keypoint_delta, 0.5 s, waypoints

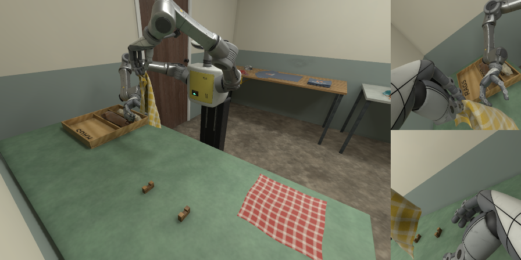R -293 408 871, 70 35 -63, -66 -4 -75, 55, tips 13 15 134, 25 87 135, 7 87 135, -12 87 131. L -214 155 748, -14 99 9, 84 17 -51, 0, tips 19 -51 131, 26 -61 137, 6 -49 132, -12 -51 132. Base. Camera 1410, 1 50 87, 100 -3 0

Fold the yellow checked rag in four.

R548550500503426470485446477t500499500i500501500m500500500r500501500 L500500500t502479489i495522491m500502499 B500500500
